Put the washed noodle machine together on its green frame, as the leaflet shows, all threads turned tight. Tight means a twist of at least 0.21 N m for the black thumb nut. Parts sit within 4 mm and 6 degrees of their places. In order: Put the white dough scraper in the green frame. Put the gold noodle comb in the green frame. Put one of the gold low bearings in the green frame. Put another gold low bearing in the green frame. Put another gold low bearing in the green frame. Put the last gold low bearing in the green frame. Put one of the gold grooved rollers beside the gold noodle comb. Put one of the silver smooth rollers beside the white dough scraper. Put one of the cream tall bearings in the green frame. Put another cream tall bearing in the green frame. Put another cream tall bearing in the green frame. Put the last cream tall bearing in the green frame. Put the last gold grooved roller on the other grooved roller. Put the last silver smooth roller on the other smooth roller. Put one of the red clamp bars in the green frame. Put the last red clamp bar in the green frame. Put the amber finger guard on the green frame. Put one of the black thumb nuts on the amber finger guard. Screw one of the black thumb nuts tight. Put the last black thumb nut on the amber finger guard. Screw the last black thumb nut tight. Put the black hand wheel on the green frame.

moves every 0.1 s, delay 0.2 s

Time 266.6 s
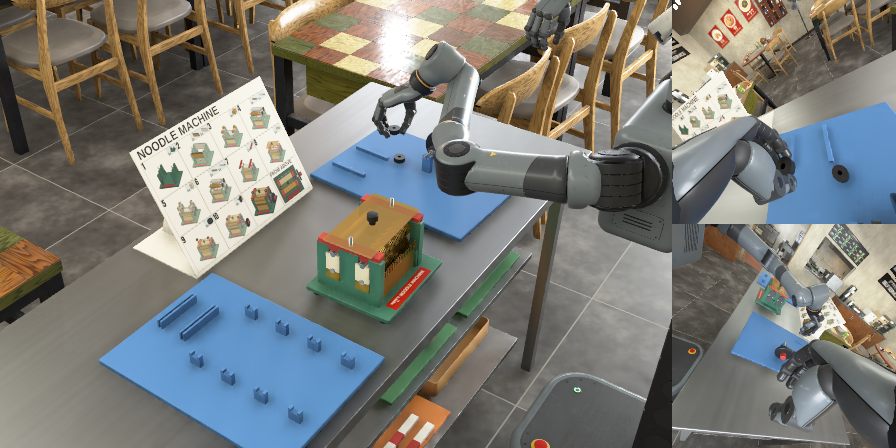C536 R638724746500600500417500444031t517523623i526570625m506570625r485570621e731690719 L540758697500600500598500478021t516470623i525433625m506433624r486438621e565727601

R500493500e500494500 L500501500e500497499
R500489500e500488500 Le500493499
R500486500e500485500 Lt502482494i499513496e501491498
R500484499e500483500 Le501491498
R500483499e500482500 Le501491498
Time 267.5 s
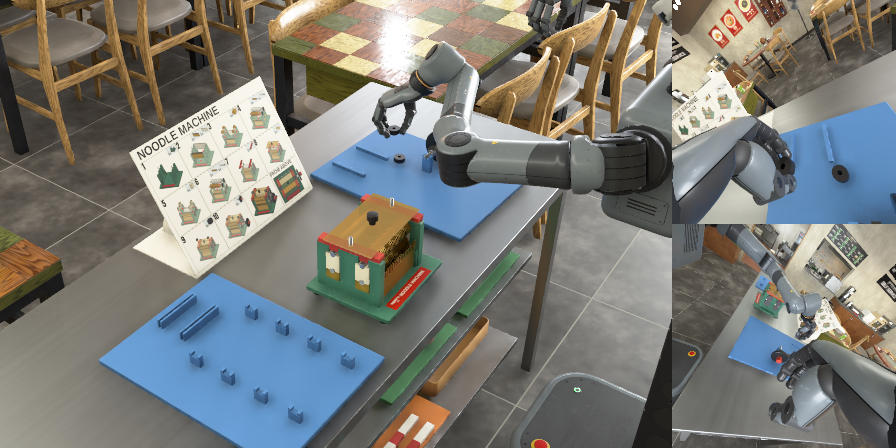C536 R638714746500600500417500444031t517523623i526570625m506570625r485570621e731680719 L540758697500600500598500478021t515471623i525433624m506433624r486438621e565721600

R500492500e500491500
R500496500
hold
hold
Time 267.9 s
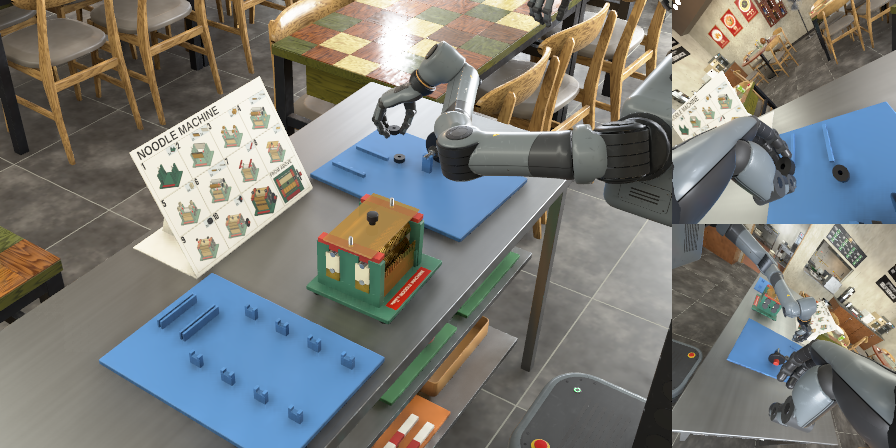C536 R638708746500600500417500444031t517523623i526570625m506570625r485570621e731674719 L540758697500600500598500478021t515471623i525433624m506433624r486438621e566717599

R500499499
hold
L500499500
L500490500
L500477499
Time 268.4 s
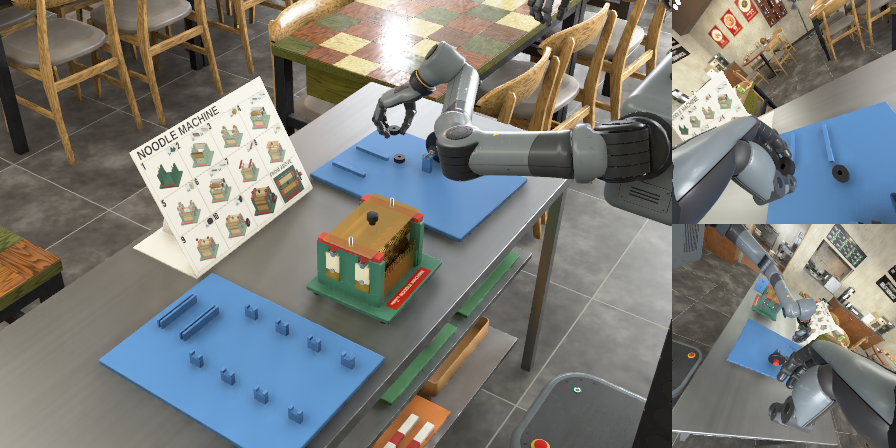C536 R638708745500600500417500444031t517523623i526570625m506570625r485570621e731674719 L540758697500600500598500478021t515471623i525433624m506433624r486438621e566717599

L498469489500497500500
L494468475500492500500
L491476461500488500500t504480494i499514496m500509497e490492475
R500499499 L489488453500486500500t504477492i499516495m500510496
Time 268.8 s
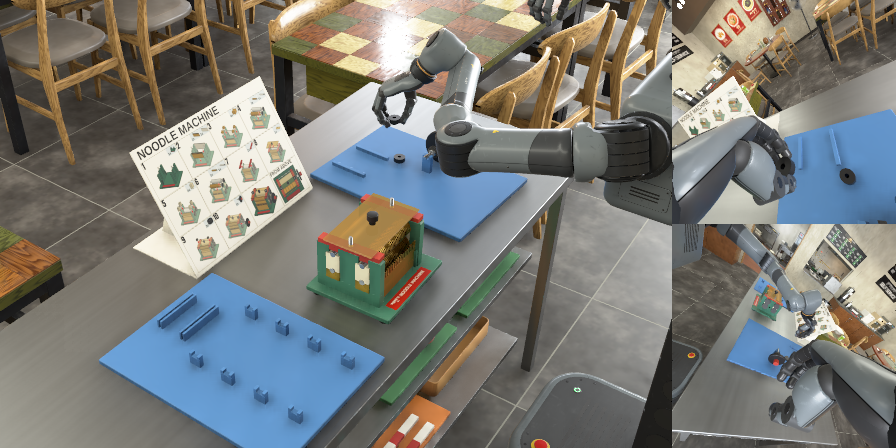C536 R638708746500600500417500444031t517523623i526570625m506570625r485570621e731674719 L539748694500600500598500482021t515471623i525433624m506433624r486438621e565715599

L487495449499485500500t504474491i499518494
L487497449499485500500t504473490m500510496
L488496449499485500500e495497464
L488497449499485500500e495484460
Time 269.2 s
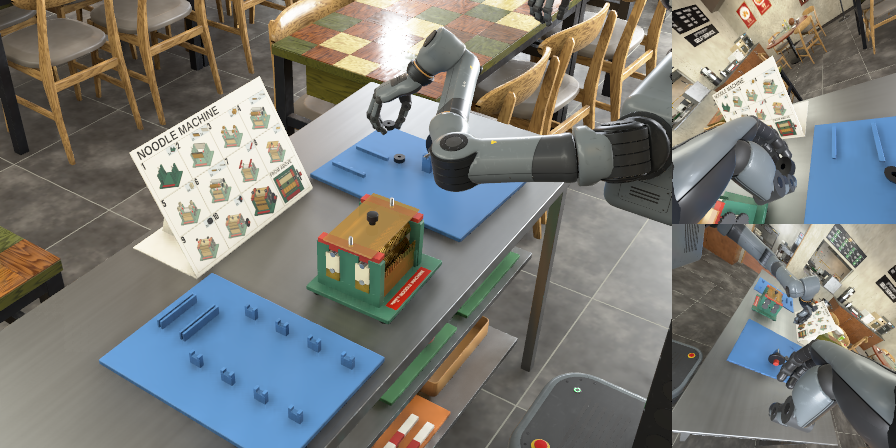C536 R638708745500600500417500444031t517523623i526570625m506570625r485570621e731674719 L534743673499600501600501503020t516471623i525434624m506434624r486438621e561714586

L488497449499485499500e496471460
L488496448499485499500e499466461
L488496448499484500500e503468461
L488496449499484500500e506478464
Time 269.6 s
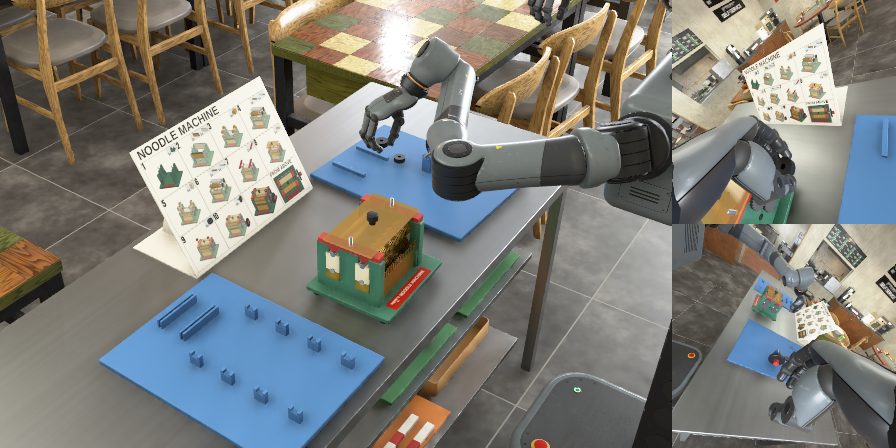C536 R638708746500600500417500444031t517523623i526570625m506570625r485570621e731674719 L529741651499600501597501525020t515471623i525434624m506434624r486438621e559707568

L488497449499485499500
L488497449500485499500t505474491
L488496449500485500500t504479493i499515495m500508497
L488496449499485500500t504481494i499513496
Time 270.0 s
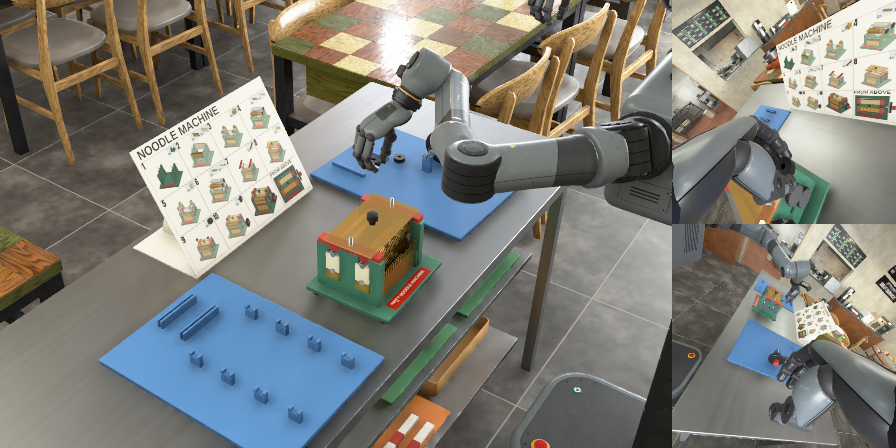C536 R638708746500600500417500444031t517523623i526570625m506570625r485570621e731674719 L524740629499600500589500547020t515471623i525434624m506434624r486438621e561698552

L488496449499485500500t504479493i499514495
L489496450499485500500t503482495i499512496m500507497
L489496450499485500500
L488497451499485500500i499513496
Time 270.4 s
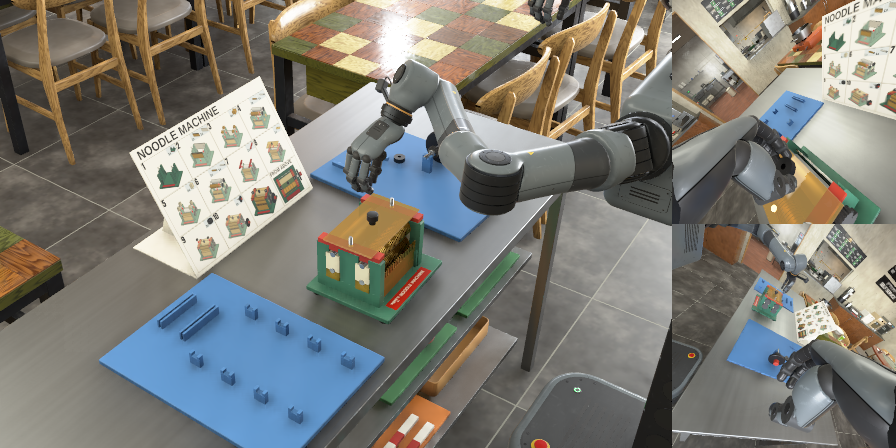C536 R638708745500600500417500444031t517523623i526570625m506570625r485570621e731674719 L518738606499600500575501566020t516471623i525434624m506434624r486438621e567694538

L489504453500486500500i499512496
L490515458500487500500t503481494m500506498
L493521472499491500500
L497522488
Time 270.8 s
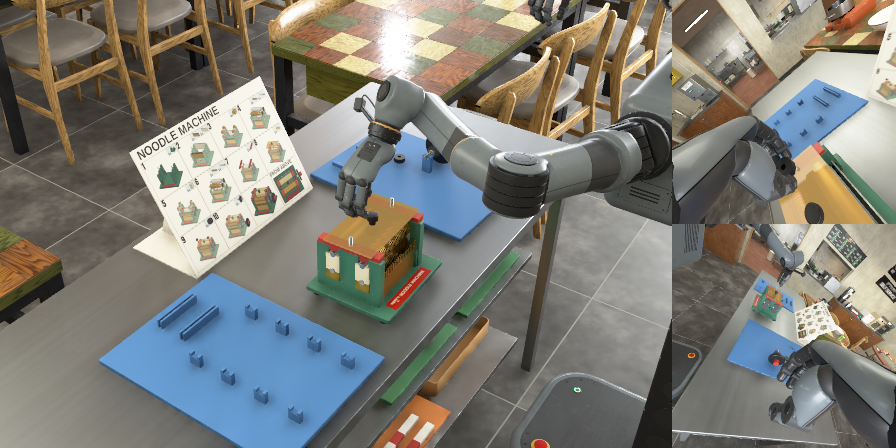C536 R638708745500600500417500444031t517523623i526570625m506570625r485570621e731674719 L513739585499600500559500581021t516472623i525434624m506435624r486438621e575688527

L499516497t503480494
L500506500500500500500e500497501
Le500496501
Lt503481495
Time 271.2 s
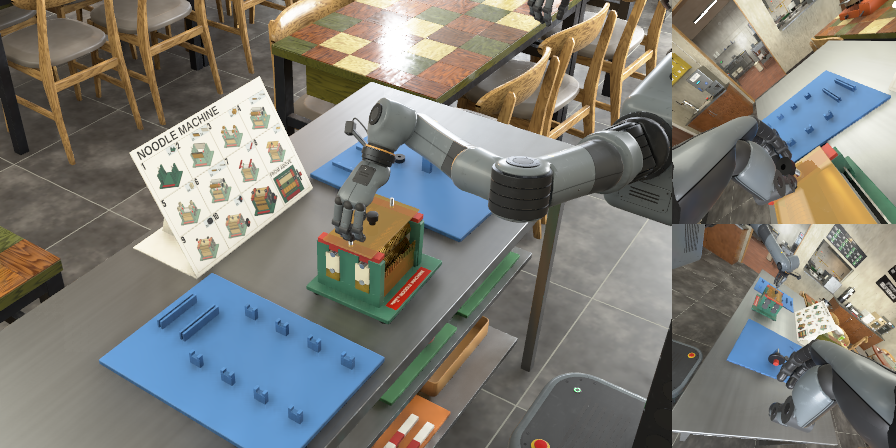C536 R638708746500600500417500444031t517523623i526570625m506570625r485570621e731674719 L512747580499600499555501584021t516472623i525434624m506434624r486438621e577689525

hold
hold
hold
Le500493502
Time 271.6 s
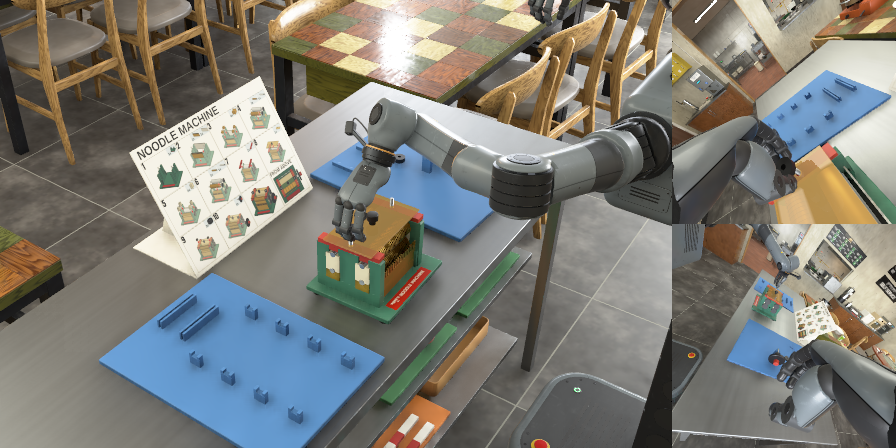C536 R638708745500600500417500444031t517523623i526570625m506570625r485570621e731674719 L512747580499600499555501584021t516472624i525434624m506434624r486438621e577688525

Le501487503
hold
L501500500e501491502
Le501489503
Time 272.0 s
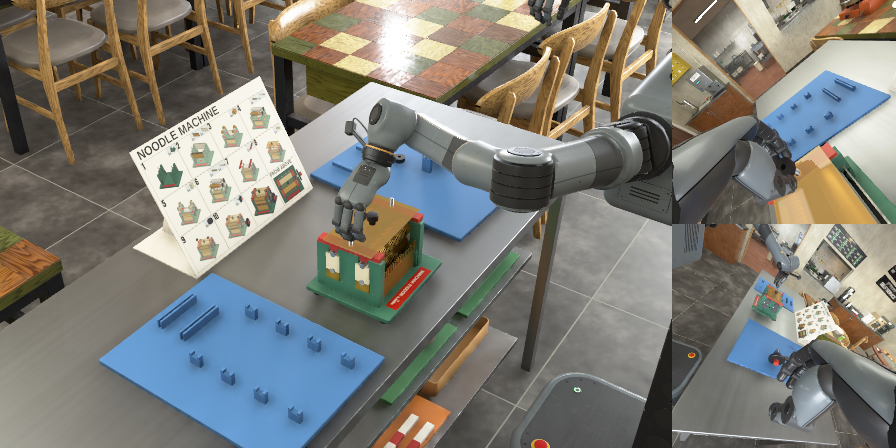C536 R638708746500600500417500444031t517523623i526570625m506570625r485570621e731674719 L512747580499600499555501584021t516472624i525434624m506434624r486438621e577685526

hold
Le501492502
Le501489503
Le501490503
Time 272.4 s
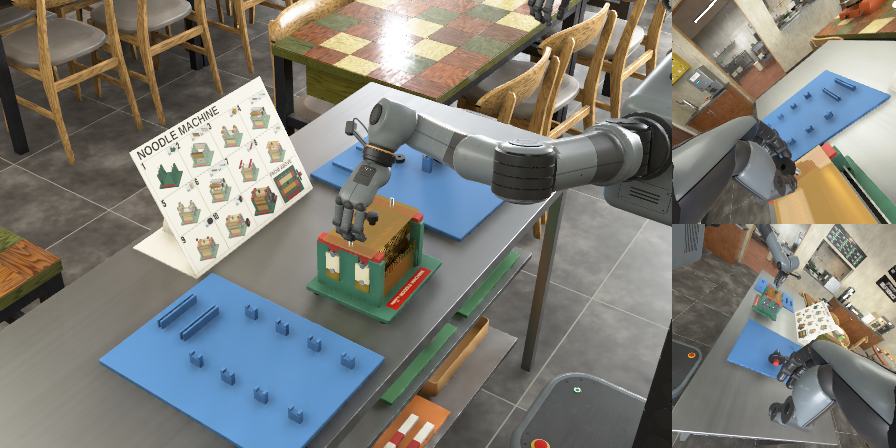C536 R638708746500600500417500444031t517523623i526570625m506570625r485570621e731674719 L512747580499600499555501584021t516472624i525434624m506434624r486438621e577682527

Le501491503
Le501491503
L500500500e501491503
Le501491504
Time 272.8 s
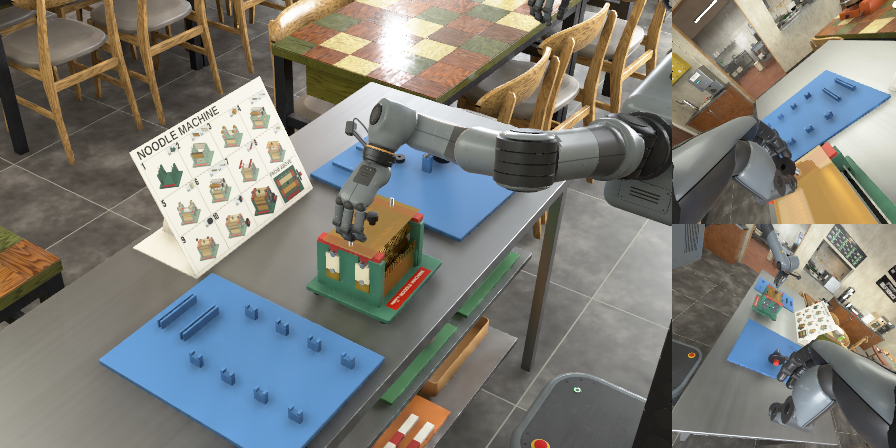C536 R638708745500600500417500444031t517523623i526570625m506570625r485570621e731674719 L512747580499600499555501584021t516472624i525434624m506434624r486438621e578677528

hold
hold
hold
L498501500
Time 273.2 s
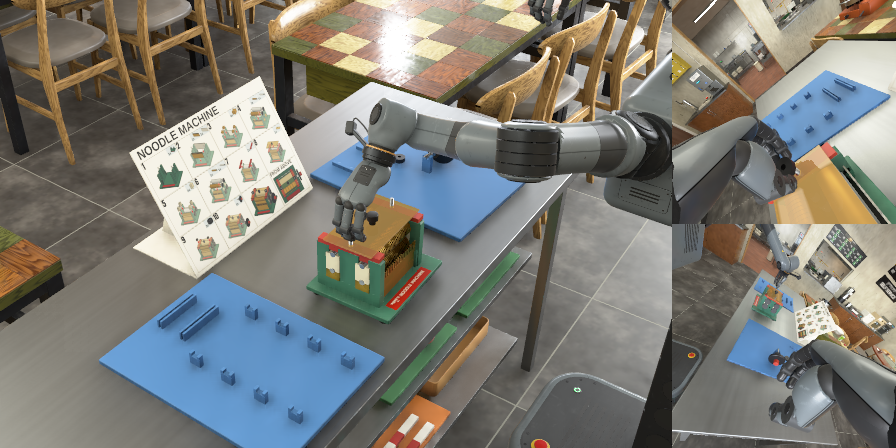C536 R638708746500600500417500444031t517523623i526570625m506570625r485570621e731674719 L512747580499600499555501584021t516472624i525434624m506434624r486438621e578674530

L496502501501500501500
L497501501
hold
hold
hold
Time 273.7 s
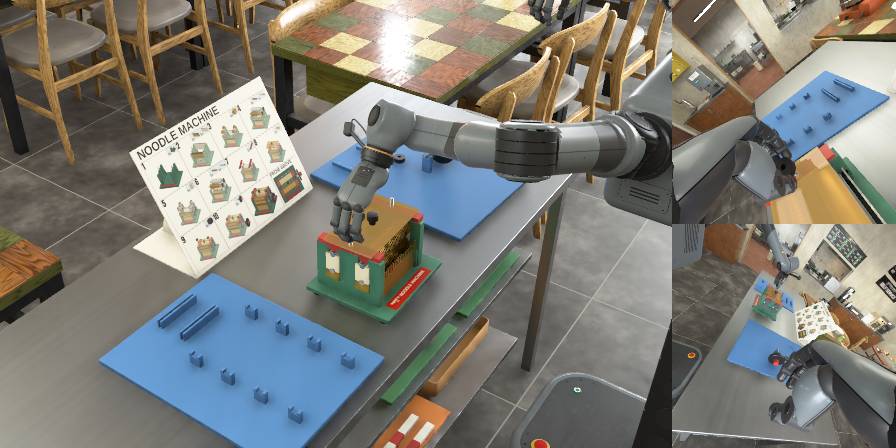C536 R638708746500600500417500444031t517523623i526570625m506570625r485570621e731674719 L511747580498600500555501584021t516472624i525434624m506434624r486438621e578674530

hold
Lt502481494
L500501500499500500500
L500502500
L500503500
L500504500
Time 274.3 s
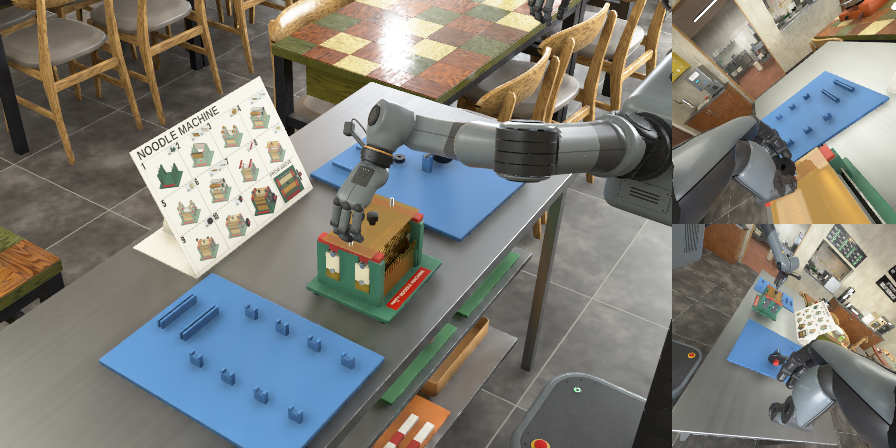C536 R638708745500600500417500444031t517523623i526570625m506570625r485570621e731674719 L511747580498600500555501584021t515472624i525434624m506434624r486438621e577674530

L500504500
Lt503479493i499513496
Lt504476492i499514496m500508498
Lt504474491i499516495m500509497
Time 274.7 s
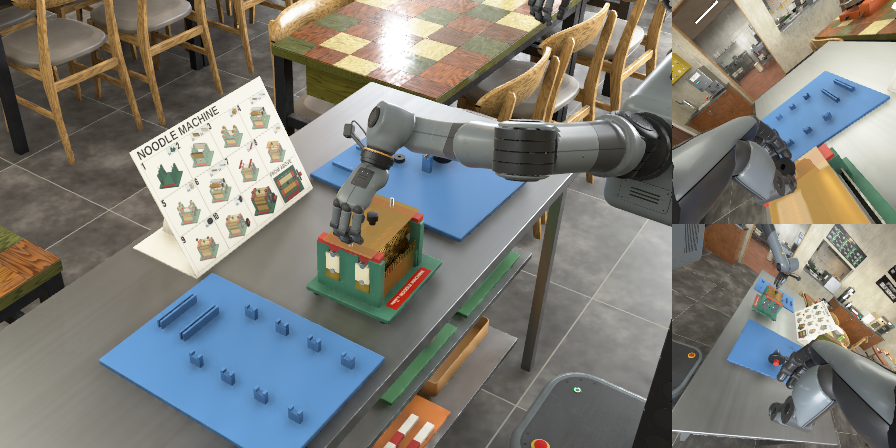C536 R638708745500600500417500444031t517523623i526570625m506570625r485570621e731674719 L511748580498600499555502584021t515471623i525434624m506434624r486438621e577674531

L500503500t505473490i499517494
Lt504480494i499514496m500508497
Lt504483494i499512496m500507497
hold
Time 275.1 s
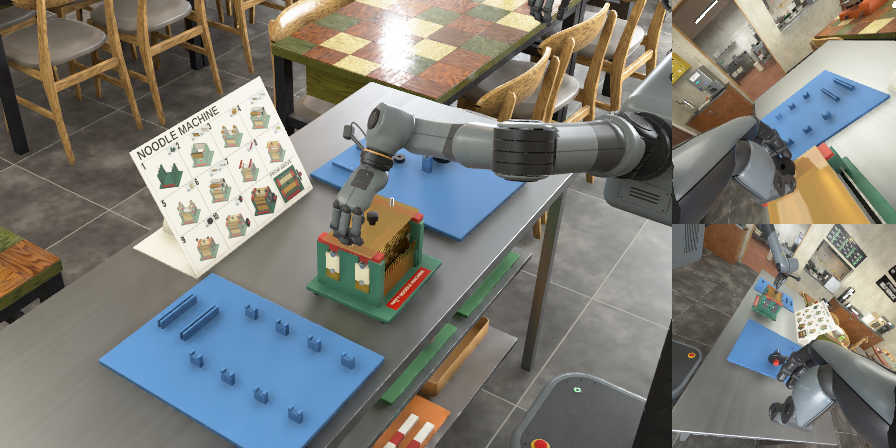C536 R638708745500600500417500444031t517523623i526570625m506570625r485570621e731674719 L510749580498600499555502584020t515471623i525434624m506434624r486438621e577674531

L501499501t503482495
hold
Lt503480494i499513496
Lt503477492i499515495m500508497
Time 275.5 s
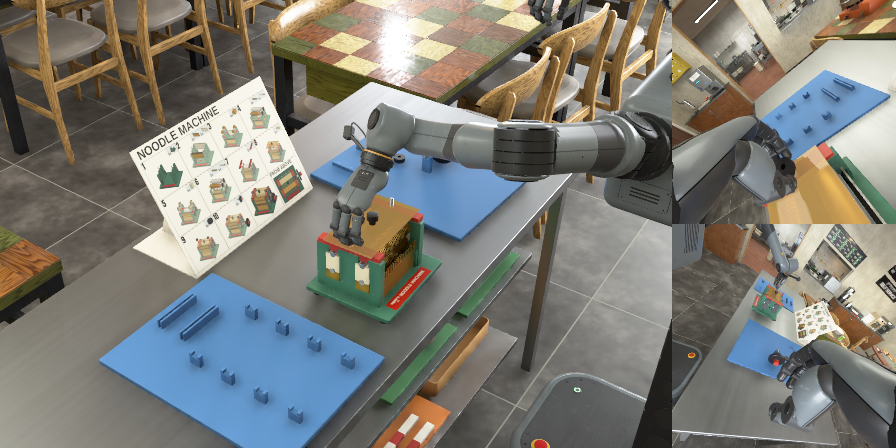C536 R638708745500600500417500444031t517523623i526570625m506570625r485570621e731674719 L511749580498600499555502584021t516471623i525434624m506434624r486438621e577674531

Lt504474491i499517495m500509497
L500501501t504473490i499517494
L500503501
L500505501i499518494m500510496
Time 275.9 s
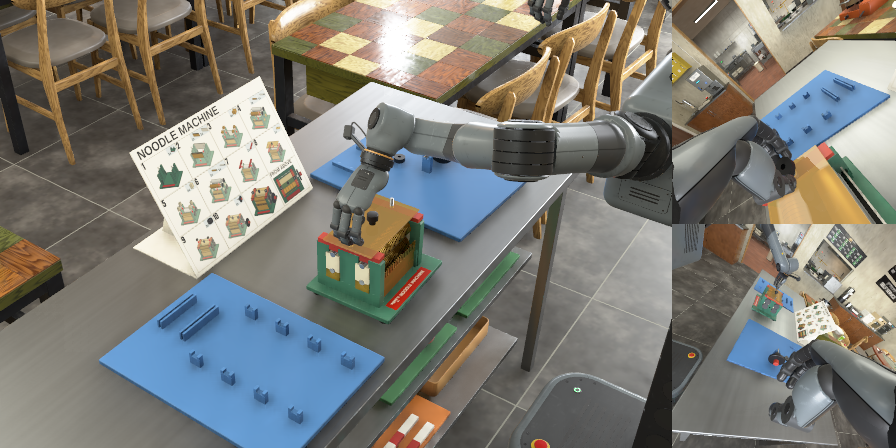C536 R638708745500600500417500444031t517523623i526570625m506570625r485570621e731674719 L511749580498600499555502584020t515471623i525434624m506434624r486438621e577674531

L500506501
L500505500
hold
hold
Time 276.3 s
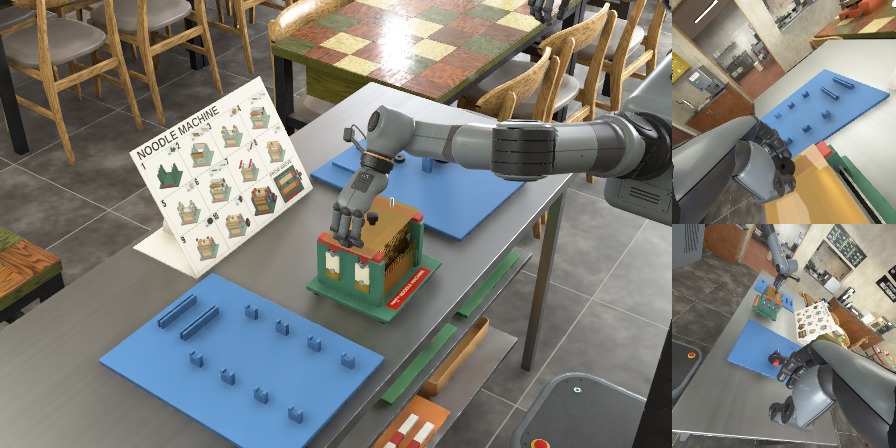C536 R638708745500600500417500444031t517523623i526570625m506570625r485570621e731674719 L511751580498600499555502584020t514470623i525434624m506433624r486438621e576675531

L500501502t506475491
L501501501500502500500t506478492i499515495m500508497
L501501501500512500500t505483495i499512497m500507498
L501501501500523500500t504486496i499510497m500506498
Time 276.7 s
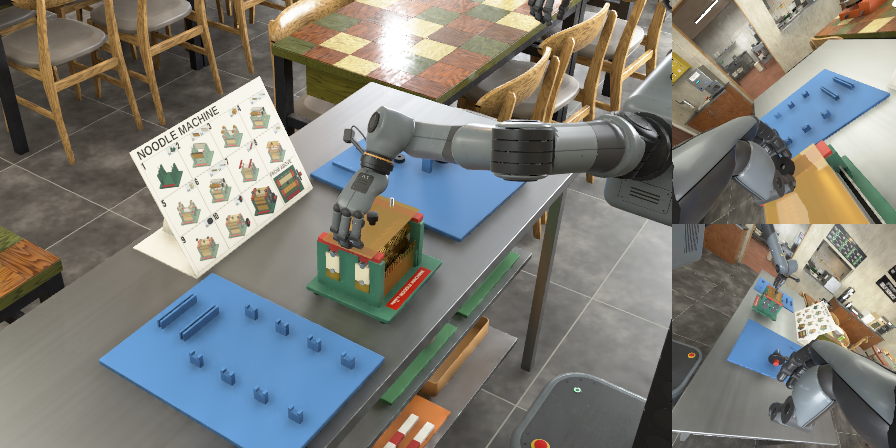C536 R638708745500600500417500444031t517523623i526570625m506570625r485570621e731674719 L511751580498600499555502584020t515470623i525434624m506433624r486438621e576675531

L501501501500537499500t503488497i499509497
L500501502500548499500t502490498i499509498
L501501502500553500500t502491498i499510497
R500500501 L501501502500554500500t502489497
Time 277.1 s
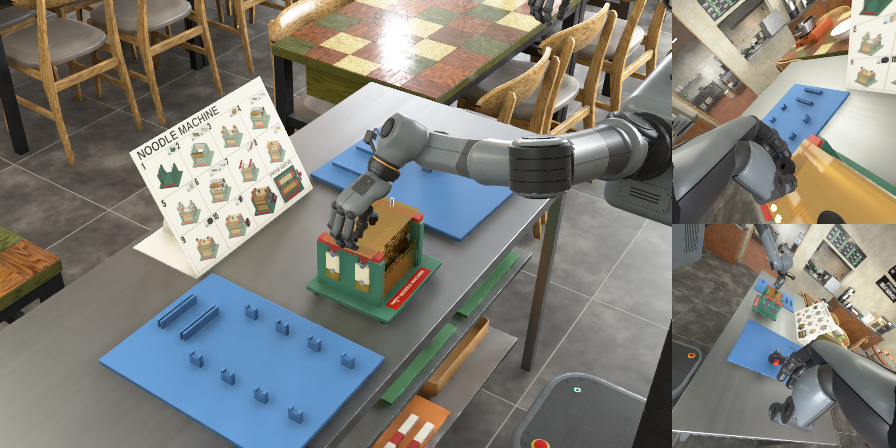C536 R638708745500600500417500444031t517523623i526570625m506570625r485570621e731674719 L511751580499600499585502553021t516471623i525433624m506433624r486438621e582677523

L501501503500551500500m500505498
R500501502 L501501503500548500500
L501500502500544500500t503486497e511496495
L501500501500539500500t504484496i499509498m500505499
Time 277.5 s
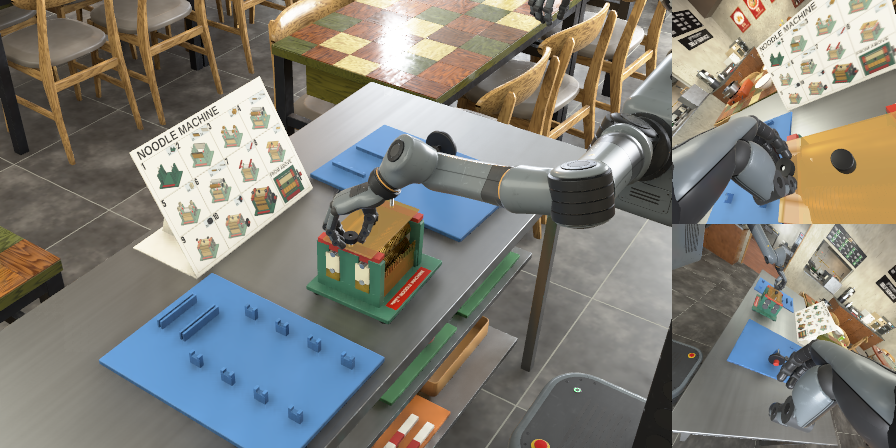C536 R638708745500600500417500444031t517523623i526570625m506570625r485570621e731674719 L511751580498600499598501479021t515472623i525435624m506434624r486438621e596682511

L501500501500537500500t504483496
L500500501500536500500
R499500500 L500501501500535500500t503485496
L500501501499536500500t503486497i499508498
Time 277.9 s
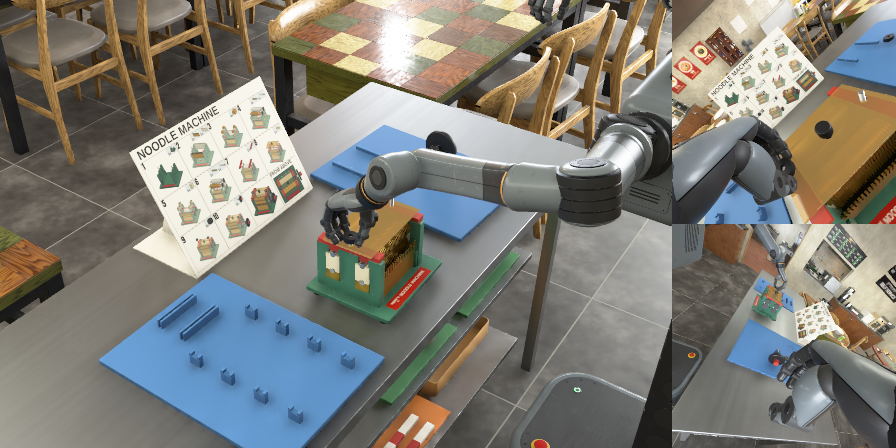C536 R639708745500600500417500444031t517523623i526570625m506570625r485570621e731674719 L511751579498600499569500428021t516472624i525435624m506435624r486438621e598680510

L500501501499540499500t502487497i499507498m500503499
L500501501499545499500t502488497
L500500501499549499500t501489497i500506498m500502499
L500500501499552499500
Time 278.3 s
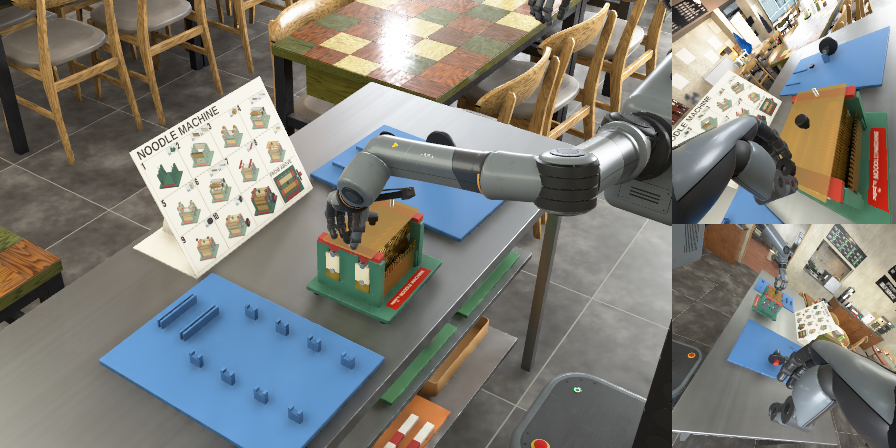C536 R638708745500600500417500444031t517523623i526570625m506570625r485570621e731674719 L511751579497600498518499402021t517473624i525435624m506435624r486438621e591679515

L499500501499553499500e462498544
L499500501499553499500t501488497
L499500502499554499500t501486496i499508498m500503499
L499500502498554499500t501484496i499509498e476506542
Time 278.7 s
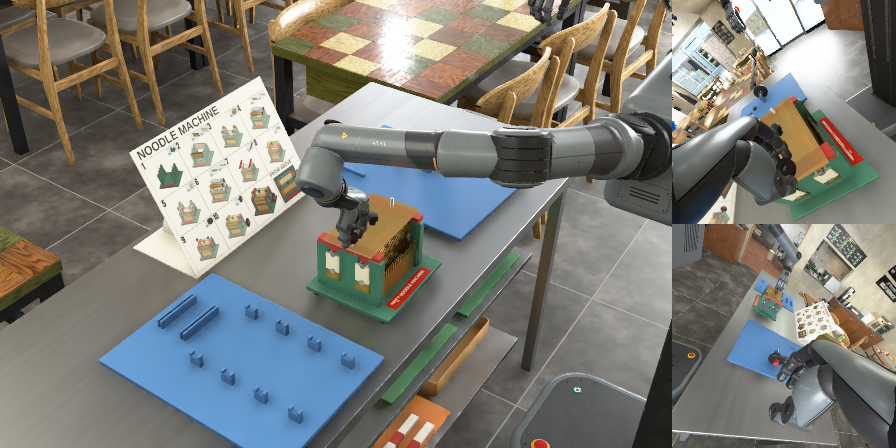C536 R638708745500600500417500444031t517523623i526570625m506570625r485570621e731674719 L511751579497600499443498418022t517473624i525434624m506435624r486438621e576677531

L499500502498553500500m500504499
L499500502498554500500t500484496i499510497
L499500502498548499500t500485496e493501521
L499500502499537499500t500487496i499510497
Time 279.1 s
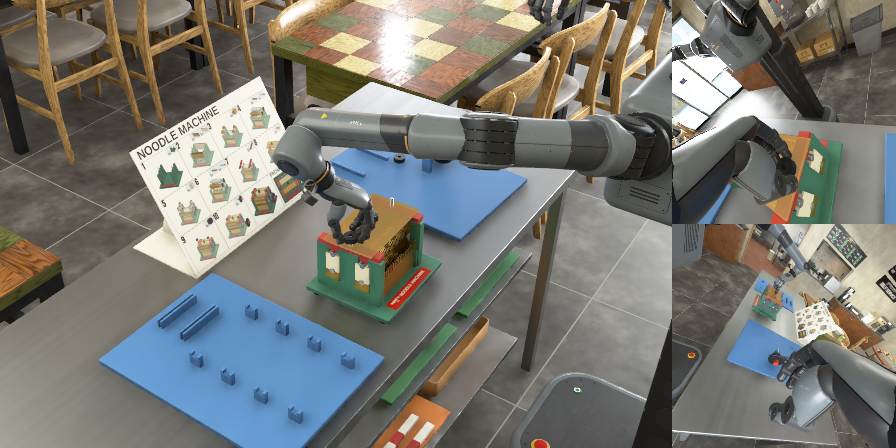C536 R638708745500600500417500444031t517523623i526570625m506570625r485570621e731674719 L510751579497600500401497484021t517472623i525434624m506435624r486438621e566680547

L499500502499523500500t500488497i499509498
L500499501499510500500m500504499
R501500501 L500499502
Lt499489497
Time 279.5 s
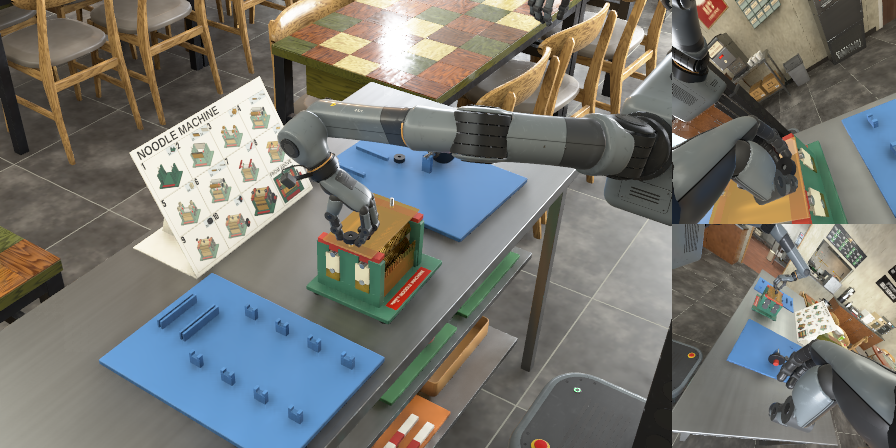C536 R638708745500600500417500444031t517523623i526570625m506570625r485570621e731674719 L510751579498600500405498531021t517472623i525434624m506435624r486438621e564680553

Li499508498m500503499
R499501500 L500500501t500495499i500504499m500502499
R500501501 L501500502t501500500i500501500m500501500
L501499503500497501500t500501500i500499500m500499500r500499500
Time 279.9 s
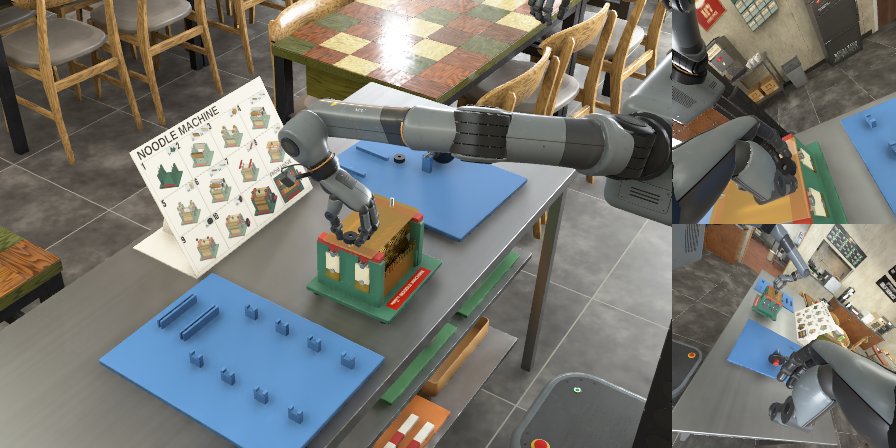C536 R638708745500600500417500444031t517523623i526570625m506570625r485570621e731674719 L510751579498600499405498531021t516472624i525434624m506435624r486438621e563680553

R500500501 L501499502500492501500t500501500i500498500m500498500r500498500
L501500500501479500500t500502500i500498500m500497500r500497500e501499497
L500500499501460500500t500503500i500498500m500496500r500496500
L499500499501449501500t500507500i500495500m500494500r499490500
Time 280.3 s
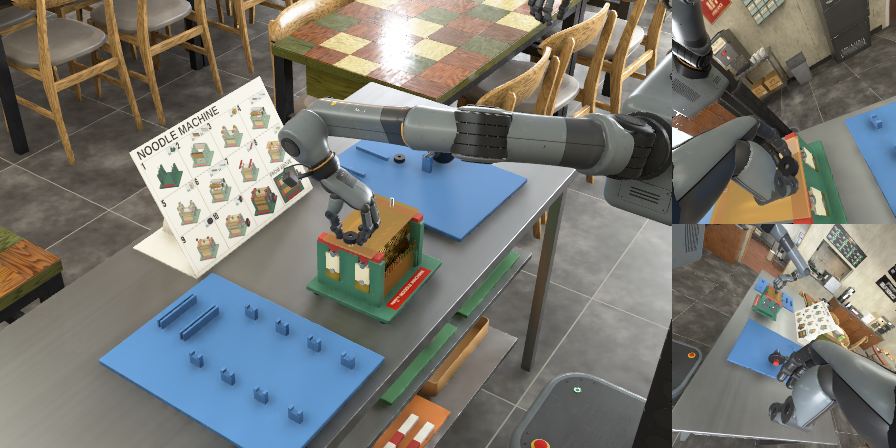C536 R638708746500600500417500444031t517523623i526570625m506570625r485570621e731674719 L511751580497600500403497522025t517474624i525431625m506433624r486437621e564680552

L500500498501446501500e512496473
L501499498502445500500t500503500i500498500
L501499499502445500500
L501499500502446500500
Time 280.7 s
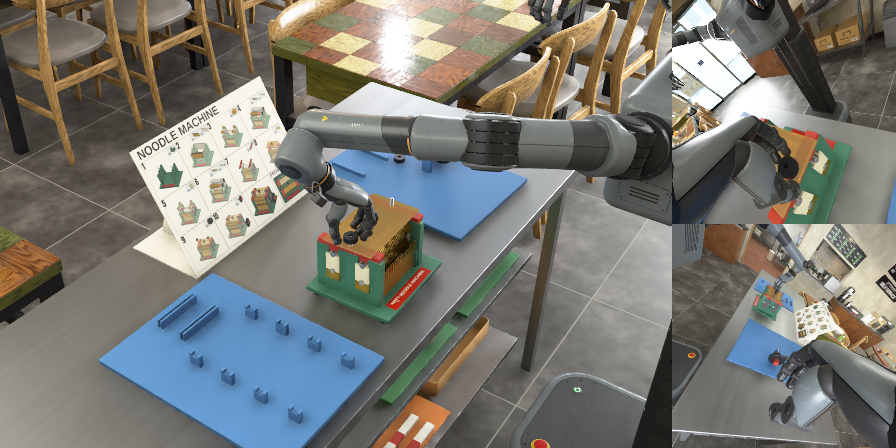C536 R638708746500600500417500444031t517523623i526570625m506570625r485570621e731674719 L510751580497600499414496449036t517480624i526427625m506427624r485428621e567679545

L501499500502445501500
L501499499502446501500
L501500499502449500500
L501500500501452501500
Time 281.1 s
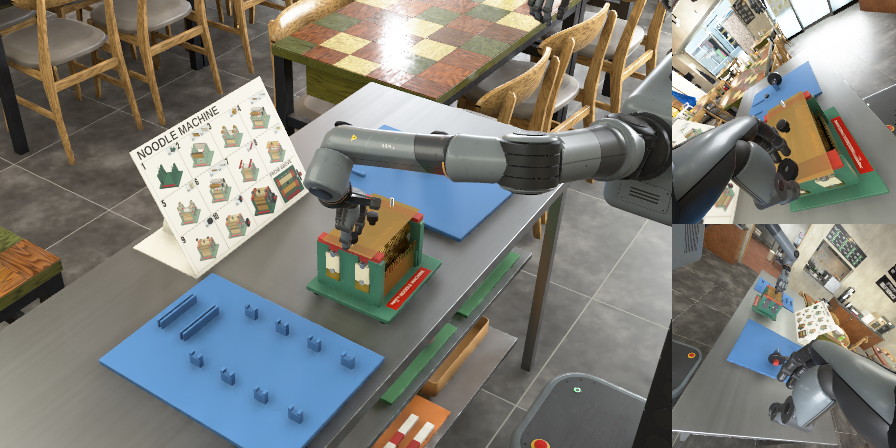C536 R638708746500600500417500444031t517523623i526570625m506570625r485570621e731674719 L511751580497600498480498402036t517480624i526427625m506427624r485427621e579677527

L501500501501458501500
L500499501502462501500
L500499501501464501500e519505487
L501500501501465501500
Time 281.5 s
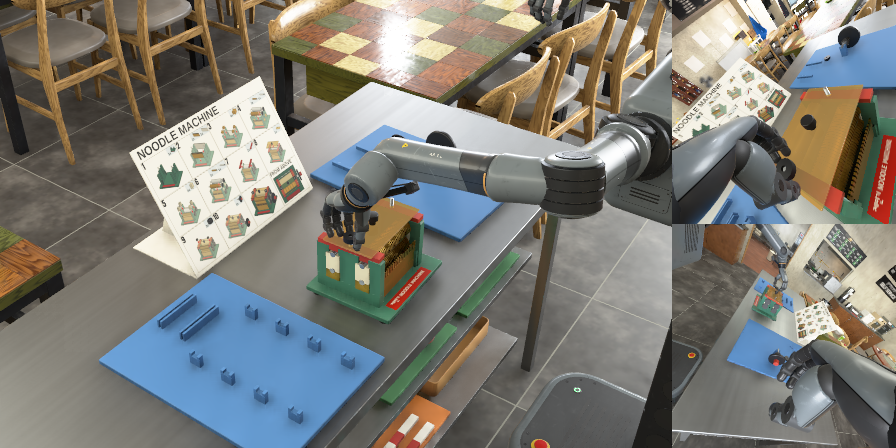C536 R638708746500600500417500444031t517523623i526570625m506570625r485570621e731674719 L511751580499600498547499412036t517480624i526427625m506427624r485427621e593679514

L501499502501465502500
L501500501500464501500
R500500500 L500500501501462501500
L500500501501460501500
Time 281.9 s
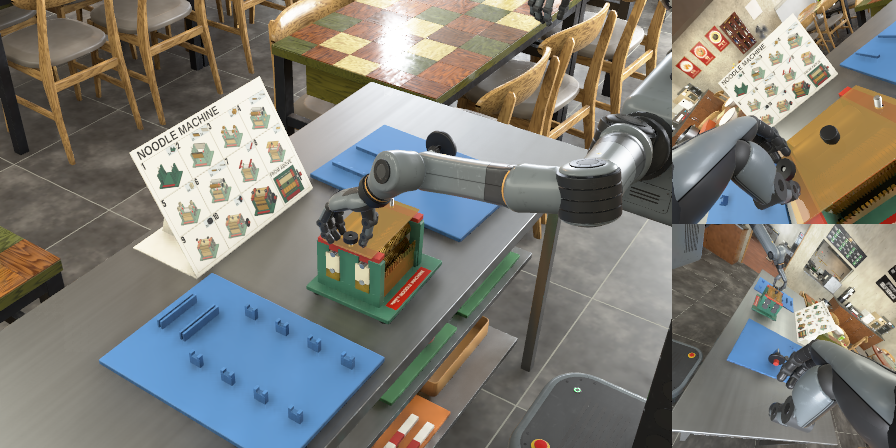C536 R638708746500600500417500444031t517523623i526570625m506570625r485570621e731674719 L511751580499600499586501449036t517480624i526427625m506427624r485427621e599680510

L500500501500455501500
L500500500500449501500
L499500500501447501500
L499500500500446500500
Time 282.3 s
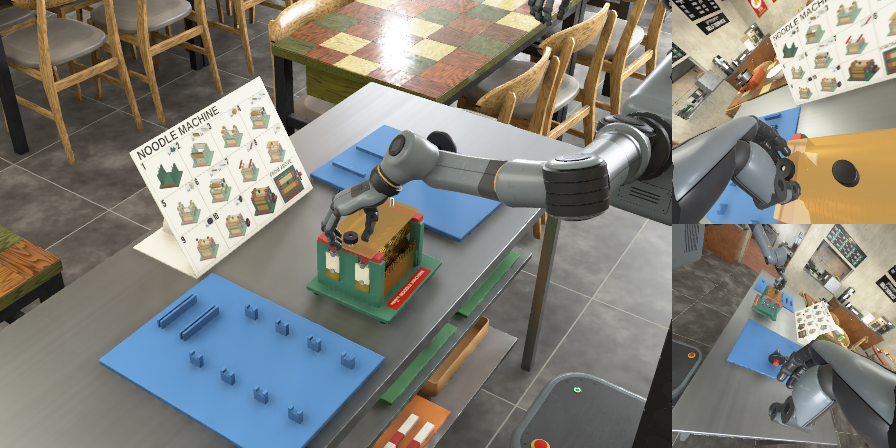C536 R638708745500600500417500444031t517523623i526570625m506570625r485570621e731674719 L511751580498600499599502512036t517480624i526427625m506427624r485427621e594680513

L500500500500445500500e463494538
L500500501500445500500
L500499500500446500500
L501500500500446499500t500498500r500501500
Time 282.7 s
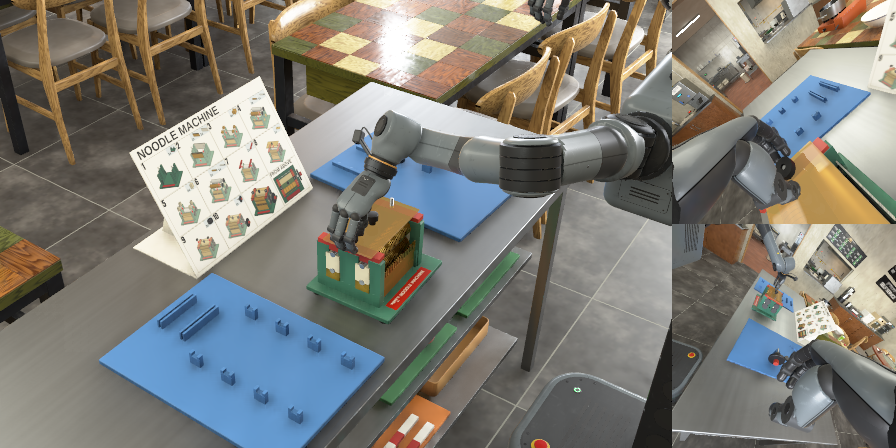C536 R638708746500600500417500444031t517523623i526570625m506570625r485570621e731674719 L510751580497600501558501581036t517480624i526427625m506427624r485427621e579678526

L501501501500455499500t500493500i500505500m500504500r501506500e482499532
L501503501500469499500
L501502500500483499500t500494500i500505500m500504500r501506500
Lt500496500i500501500m500504500r500504500
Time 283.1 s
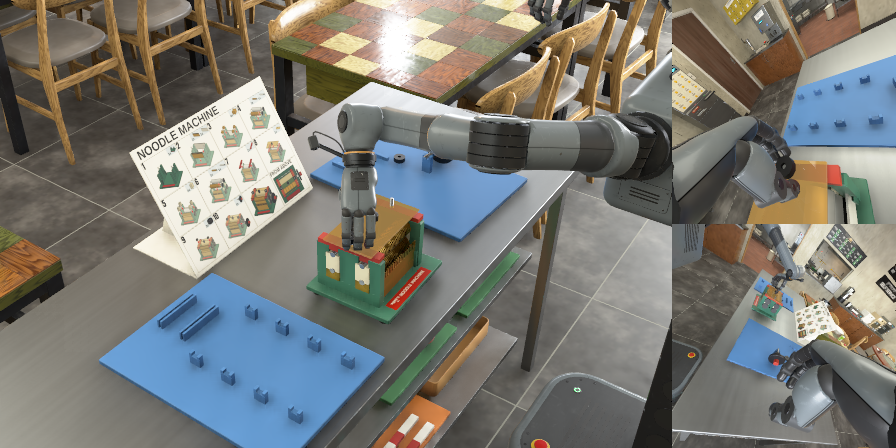C536 R638708746500600500417500444031t517523623i526570625m506570625r485570621e731674719 L511752580497600500490500599030t517476624i526429625m506429624r485430621e569678541

L501501500500506500500i500499500m500504500
L501501500500518500500t500495498i500504499m500501500r500503500
L500501500500533499500t501485495i499511497m500503498
L500501500499546499500t501477492i499516496m500505498
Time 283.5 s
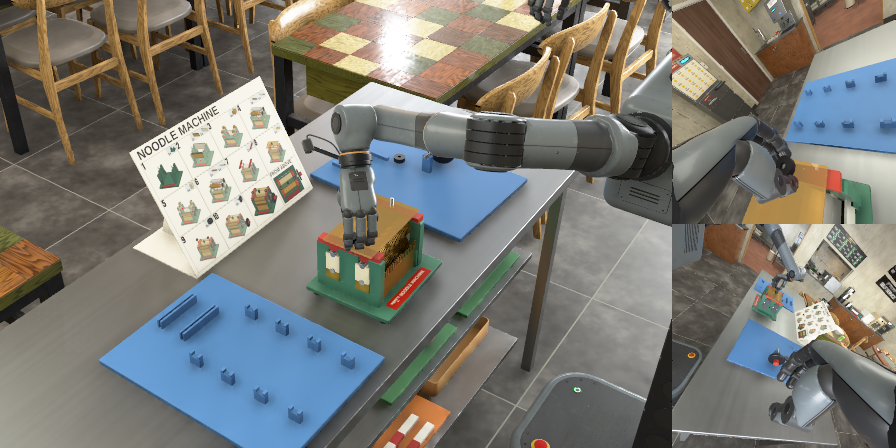C536 R638708746500600500417500444031t517523623i526570625m506570625r485570621e731674719 L511752580497600500488500599024t517472624i526431625m506433625r486435621e568678543

L500500500499553500500t501479493i499514496m500506498
L500500499500554500500t502478493i499514496m500507498
L500500499500554500500t503479493r500501500
L500500500499554500500t503480494i499513497
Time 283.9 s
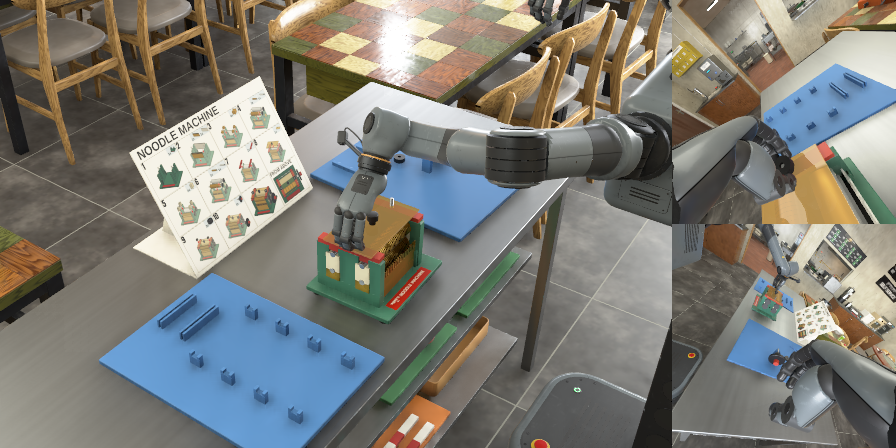C536 R638708746500600500417500444031t517523623i526570625m506570625r485570621e731674719 L511752580498600499555501584020t516470623i525433624m506432624r486437621e575678532

L500500500499555500500t503482494i499512497
L499500500500555500500t503483495i499511497m500506498
L499500501500551500500t503485495i499510497
L499500502500546500500t502486496i499509497m500505498e519503488
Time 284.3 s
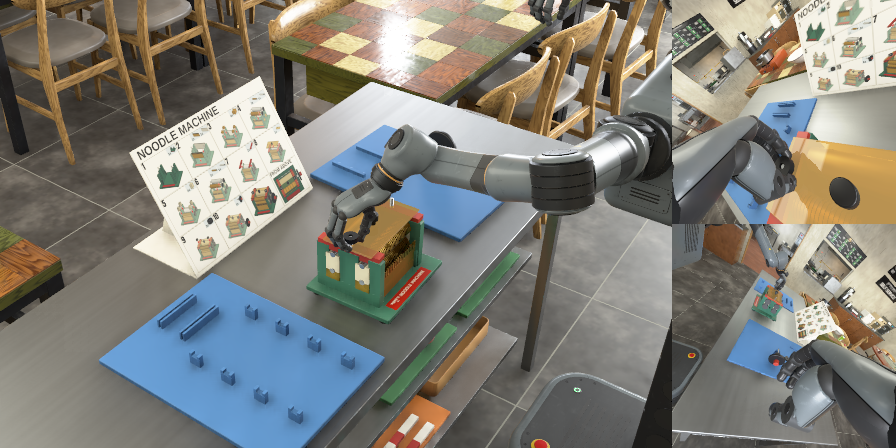C536 R638708745500600500417500444031t517523623i526570625m506570625r485570621e731674719 L511752580499600499599502517020t516470623i525433625m506432624r486438621e589680516

L499500502500542500500t502488497i499508498m500504499
L499500502500539500500
L499500502500537500500i500506499
L499500502500535500500
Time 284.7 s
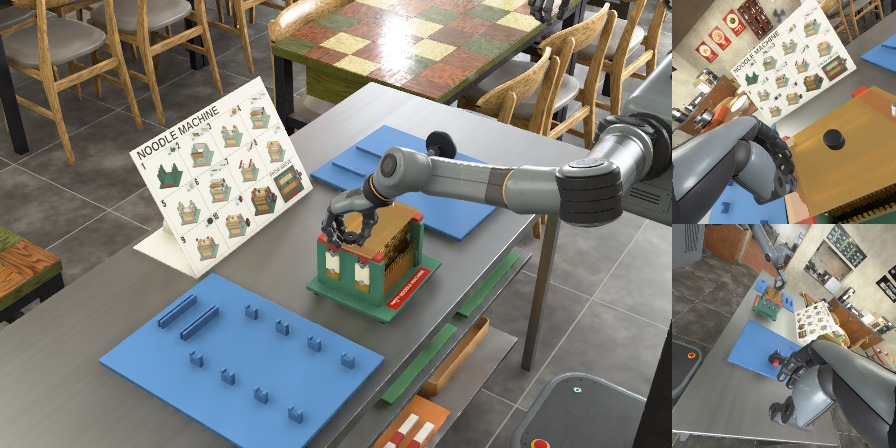C536 R638708745500600500417500443031t517523623i526570625m506570625r485570621e731674719 L511752579498600499587501450021t517471623i525434624m506433624r486438621e599680510

R500500501 L498501502499535500500t501487497i500504499m500503499
L498501502499536499500t501488497m500502499
L498501502499538499500t500489497i500503499m500501499
R498501501 L498501502499543499500
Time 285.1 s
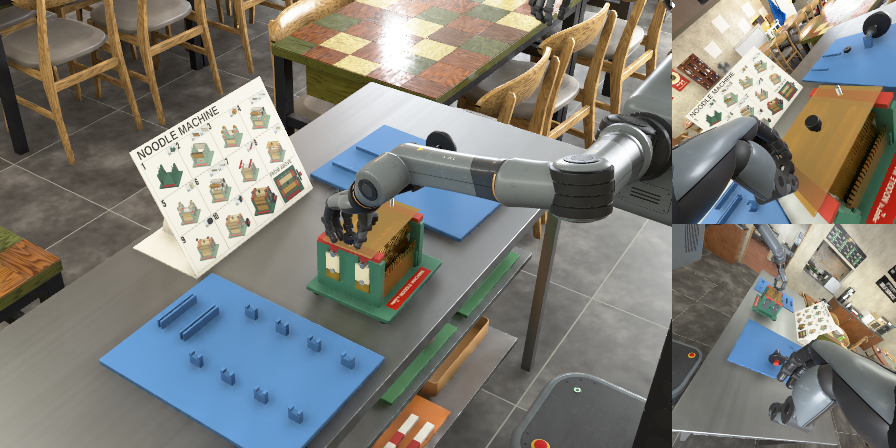C536 R639708745500600500417500444031t517523623i526570625m506570625r485570621e731674719 L511752579497600498549500413021t518472624i525435624m506434624r486438621e596680512

L498500502499548499500t499489497i500502499e464492532
R498501501 L499500502500552499500t499487496i500503499
R498501501 L499500502499554499500t499485496i500505499m500502500
L499500503498555499500t499484495m500503499e464502547
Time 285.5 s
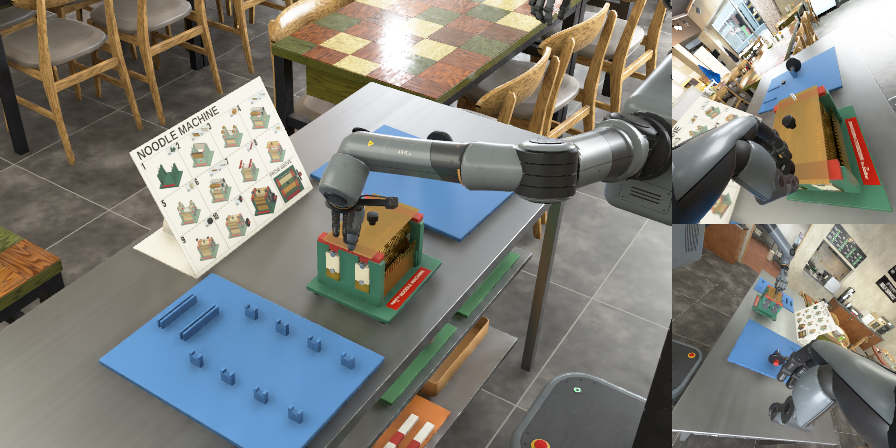C536 R639708745500600500417500444031t517523623i526570625m506570625r485570621e731674719 L511752579497600499484498401021t518472624i525435624m506434624r486438621e584678522

L499500504498555499500t499483495i500507498
L499500504498555499500t499484495
L500500504498555499500t498484495e481506537
L500500504498546499500e488503528
